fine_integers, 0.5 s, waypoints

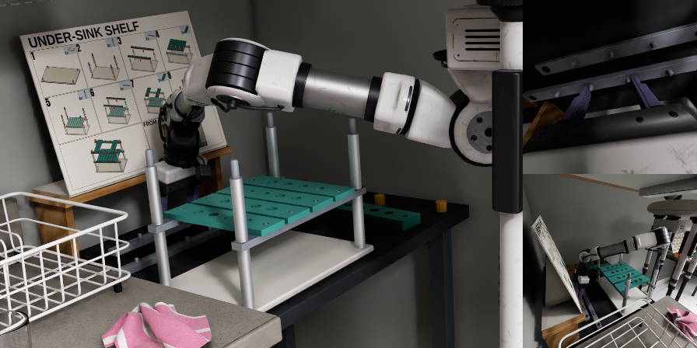R 903 20 916, 26 -1 -96, -1 100 -1, 72. Base. Camera -320 1098 1406, 65 -72 -25, -75 -65 -9
90261,1979,91588,-100,28751,-111,7226,0,0,0

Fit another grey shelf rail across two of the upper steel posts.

88474,2476,106368,-97,28768,-103,6266,1,-1,0
